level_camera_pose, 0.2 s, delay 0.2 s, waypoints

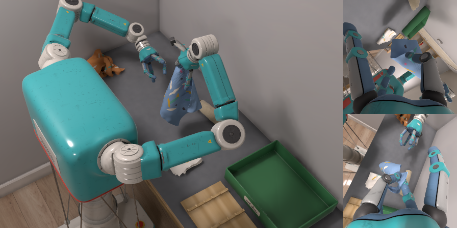R 58 1074 1155, -31 83 47, 93 16 32, 0, tips 0 -4 124, 76 0 122, 0 5 128, -85 0 118. L -28 1276 1319, 50 42 -76, 84 -1 55, 36, tips 0 24 123, 95 0 110, 0 -24 123, -96 0 108. Base. Camera 1484, 1 76 65, 100 -2 0
R514768539469583547593516532000t500500500i500500500m500500500r500500500 L493819580550542424584499555036t500500500i500500500m500500500r500500500 B500500500

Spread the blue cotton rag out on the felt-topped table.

R514768538468582547589509544000t500520487i501500500m500466478r499500500 L494820579551541425583499556036t500501500i502500498m500499501r499500500
